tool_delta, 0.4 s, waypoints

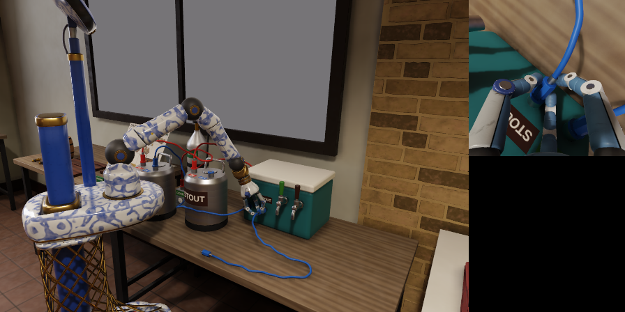R 123 651 1403, 43 89 -14, -72 43 55, 25, tips 0 -15 147, 15 13 148, -19 19 148. Base. Camera 752, 0 26 96, 100 -1 0

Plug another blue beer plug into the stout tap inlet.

R506503490500500500521t500483499i512502498m491491496 B500500500
